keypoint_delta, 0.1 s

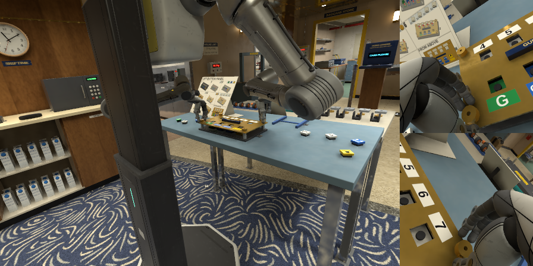R 296 283 945, 1 100 -1, 28 0 96, 31, tips 15 27 134, 26 74 136, 7 75 135, -11 43 69. L -18 281 1052, 1 100 -2, -58 -1 -81, 28, tips 15 -28 134, 26 -73 135, 7 -73 135, -11 -43 71. Base. Camera 1196, -3 33 94, 100 9 0

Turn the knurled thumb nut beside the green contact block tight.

R504499498524501506470500498t500500500i500500500m500499500r500500502 L502499497520501514477501496t502490500i500510500m500510500r500500500 B500500500
